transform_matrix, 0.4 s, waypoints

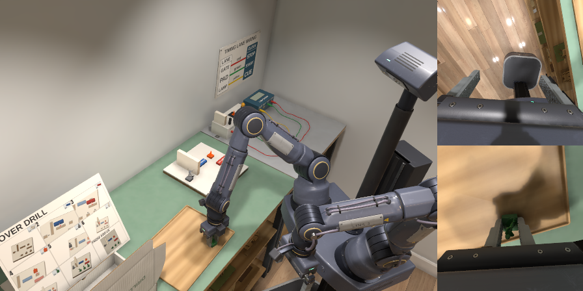R 443 -218 24, 0 0 -100, -95 -30 0, 27. L 408 180 321, 0 0 -100, 0 -100 0, 110. Base. Camera 941 639 1236, -39 -70 -60, -90 42 10
right matrix: 0.297 -0.955 -0.003 0.443 -0.955 -0.297 0.001 -0.218 -0.002 0.002 -1.000 0.024; gripper: 0.027
left matrix: 1.000 0.000 -0.002 0.408 0.000 -1.000 0.000 0.180 -0.002 0.000 -1.000 0.321; gripper: 0.110
base: 0.000 0.000 0.000

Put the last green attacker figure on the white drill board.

right matrix: 0.322 -0.947 -0.005 0.435 -0.947 -0.322 0.009 -0.237 -0.010 0.002 -1.000 0.051; gripper: 0.000
left matrix: 1.000 0.000 -0.001 0.408 0.000 -1.000 0.000 0.180 -0.001 0.000 -1.000 0.321
